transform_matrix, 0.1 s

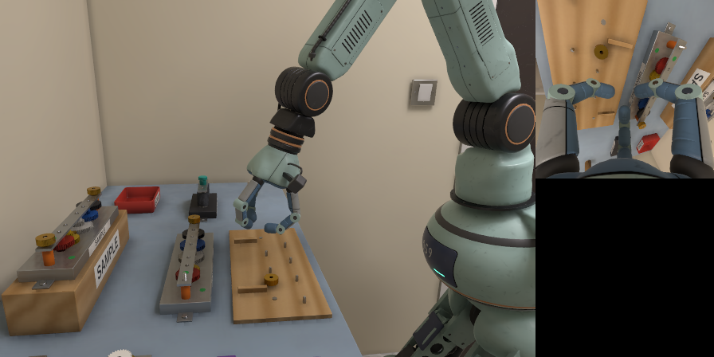R 480 135 954, 33 5 -94, 92 -24 31, 31, tips 0 -24 132, 21 11 132, -20 11 132. Base. Camera 507 792 1236, -7 -96 -28, -100 7 1
matrix: 0.209 0.922 0.326 0.480 0.970 -0.238 0.050 0.135 0.124 0.306 -0.944 0.954; gripper: 0.031; thumb: 0.000 -0.024 0.132; index: 0.021 0.011 0.132; middle: -0.020 0.011 0.132
base: 0.000 0.000 0.000

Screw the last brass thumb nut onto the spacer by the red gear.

matrix: -0.166 0.963 0.212 0.460 0.986 0.162 0.037 0.159 0.001 0.215 -0.977 0.927
